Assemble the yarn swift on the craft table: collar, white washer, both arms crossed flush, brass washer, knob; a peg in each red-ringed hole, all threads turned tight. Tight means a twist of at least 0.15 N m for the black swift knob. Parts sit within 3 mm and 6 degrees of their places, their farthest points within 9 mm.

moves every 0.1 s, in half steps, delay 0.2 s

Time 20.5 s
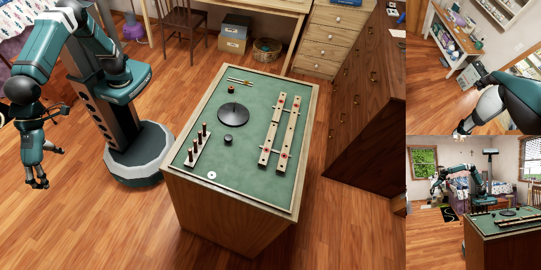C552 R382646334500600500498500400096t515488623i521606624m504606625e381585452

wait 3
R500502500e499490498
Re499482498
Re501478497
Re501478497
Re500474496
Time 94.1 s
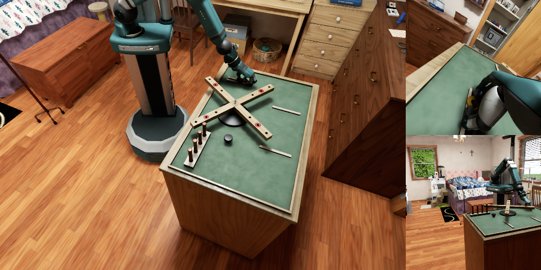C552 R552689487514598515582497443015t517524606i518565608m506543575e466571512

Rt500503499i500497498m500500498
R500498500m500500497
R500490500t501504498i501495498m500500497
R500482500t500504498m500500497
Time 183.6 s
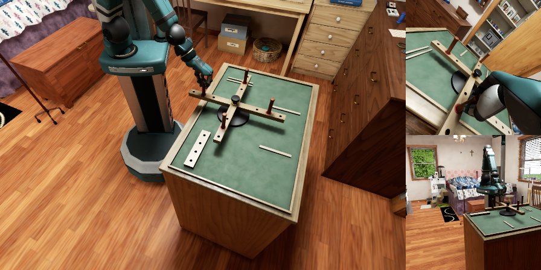C552 R496657444499600498589500455004t517532624i516557625m506545563e420536481

R500500500
R499498498t500519493i503483493
R499498498t500506498i501494498
Rt500499500i500501500
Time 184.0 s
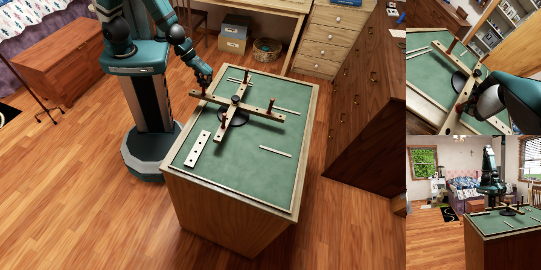C552 R496657444500600498589500455004t517532624i516558625m506545563e420536481

Rt500497500i499503500
Rt500495500i499504500
Rt499493500i499509500m500500502
Rt499496500m500499507
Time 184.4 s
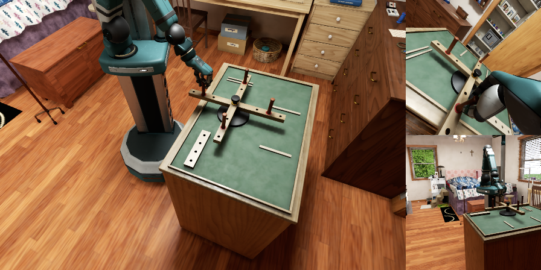C552 R496657444499600498589500455008t517530624i516560625m506545563e419536481

Ri500505500m500499505
Rt499500500
R500498500m500499504
hold
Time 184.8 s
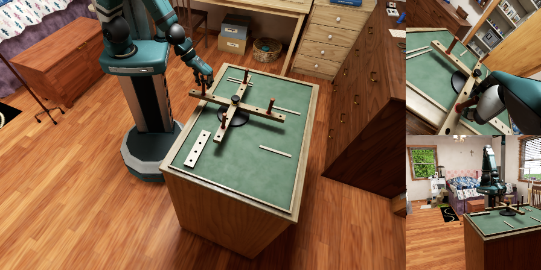C552 R496657444499600498589500455016t516525624i515569625m506544568e419536481

hold
Rm500500502
hold
R500498500m500501502
R500488500
R500474500m499501502
R495458503
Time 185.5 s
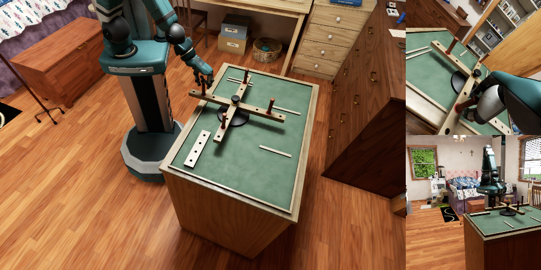C552 R496656444499600498589500455016t516525624i515569625m507542573e419536481

R485448506t500493500i500507500
R469444514t500484500i500516500
R451444523
R444452527t500491500
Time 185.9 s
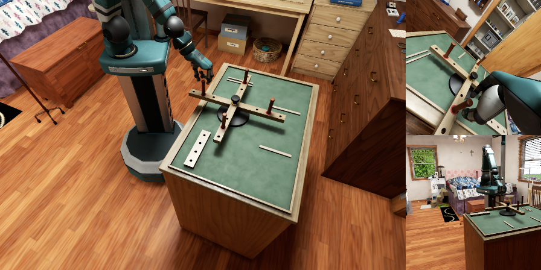C552 R494647445500600498589500455021t515522624i515572625m506543575e408533487

R446462526501500502500m501500500
R456474520
R469484514
R483492506
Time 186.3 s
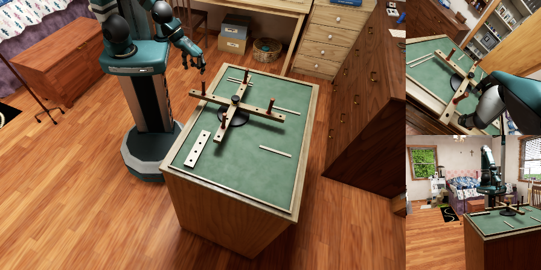C552 R483638450499600498589500455039t515510624i515584625m506543575e392533495

hold
hold
hold
hold
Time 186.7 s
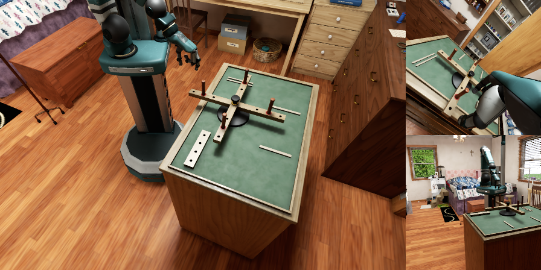C552 R480636451499600498589500455039t515509624i515584625m507544575e389534497

hold
hold
hold
hold
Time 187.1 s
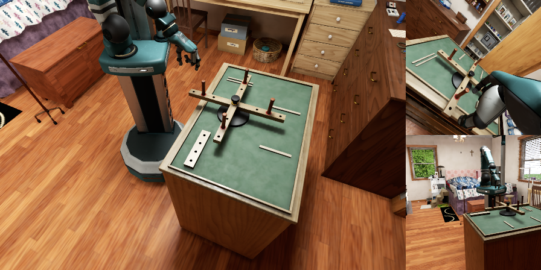C552 R480636451499600498589500455039t515509624i515584625m507544575e389534497

hold
hold
hold
hold
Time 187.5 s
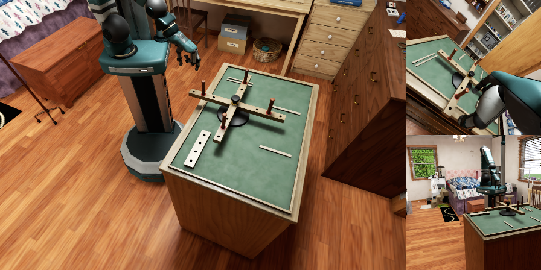C552 R480636451499600498589500455039t515509624i515584625m507544575e389534497

done
